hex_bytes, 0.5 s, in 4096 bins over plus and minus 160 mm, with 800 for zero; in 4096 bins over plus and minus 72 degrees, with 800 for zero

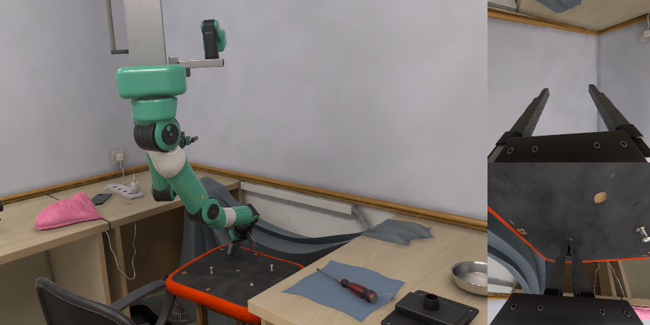R -82 726 1628, -30 79 53, -86 2 -51, 11. L -289 349 2100, 11 7 99, -99 0 11, 80. Base. Camera 1399, -1 22 97, 100 5 0

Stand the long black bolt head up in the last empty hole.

83F8027E480D719808E4C800800800800800800000800800800
